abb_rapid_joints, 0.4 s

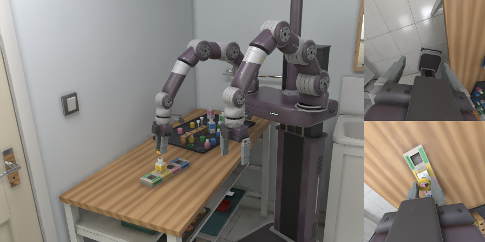R joints 2 47 23 72 -1 29 0, 567 -210 138, 15 -2 -99, -2 -100 1, 33. L joints -2 34 15 94 0 37 2, 483 173 212, 0 0 -100, 0 -100 0, 94. Torso joints 798. Base. Camera 1270 996 742, -53 -78 -32, -81 58 -5
T_ROB_R: MoveAbsJ [2.1,47.0,22.6,72.4,-1.3,29.3,0.3], vmax, fine, tool0;
T_ROB_R: g_MoveTo 32.9;
T_ROB_L: MoveAbsJ [-2.3,33.7,15.0,94.4,-0.2,36.9,2.4], vmax, fine, tool0;
T_ROB_L: g_MoveTo 94.0;
Set_torso [797.9];
Set_base [0.0,0.0,0.0];

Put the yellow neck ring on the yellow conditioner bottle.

T_ROB_R: MoveAbsJ [1.9,48.0,22.5,71.6,-0.7,28.9,1.1], vmax, fine, tool0;
T_ROB_R: g_MoveTo 27.1;
T_ROB_L: MoveAbsJ [-2.2,33.7,15.0,94.4,-0.1,36.9,2.3], vmax, fine, tool0;
Set_base [0.0,0.1,0.0];
